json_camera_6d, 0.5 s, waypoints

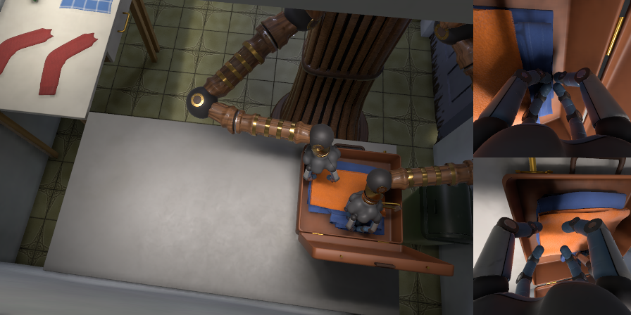R 331 46 1408, 22 40 89, 58 68 -45, 60, tips 0 -40 179, 40 0 179, 0 40 179, -40 0 179. L 463 263 1411, -3 66 75, 61 61 -51, 12, tips 0 17 177, 15 0 176, 0 -15 176, -15 0 176. Base. Camera 1477, -2 -34 -94
{"right": {"position": [0.331, 0.046, 1.408], "rotation": [0.782, -0.618, 0.082, 0.583, 0.677, -0.450], "gripper": 0.060, "thumb": [0.000, -0.040, 0.179], "index": [0.040, 0.000, 0.179], "middle": [0.000, 0.040, 0.179], "ring": [-0.040, 0.000, 0.179]}, "left": {"position": [0.463, 0.263, 1.411], "rotation": [0.794, -0.439, 0.420, 0.607, 0.608, -0.512], "gripper": 0.012, "thumb": [0.000, 0.017, 0.177], "index": [0.015, 0.000, 0.176], "middle": [0.000, -0.015, 0.176], "ring": [-0.015, 0.000, 0.176]}, "base": [0.000, 0.000, 0.000]}

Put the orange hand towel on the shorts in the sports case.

{"right": {"position": [0.331, 0.046, 1.408], "rotation": [0.782, -0.618, 0.082, 0.583, 0.677, -0.450], "gripper": 0.061, "thumb": [0.000, -0.040, 0.179], "index": [0.040, 0.000, 0.179], "middle": [0.000, 0.040, 0.178], "ring": [-0.040, 0.000, 0.179]}, "left": {"position": [0.462, 0.274, 1.408], "rotation": [0.793, -0.426, 0.435, 0.608, 0.596, -0.524], "gripper": 0.022, "thumb": [0.000, 0.021, 0.179], "index": [0.021, 0.000, 0.178], "middle": [0.000, -0.020, 0.179], "ring": [-0.020, 0.000, 0.179]}, "base": [0.000, 0.000, 0.000]}
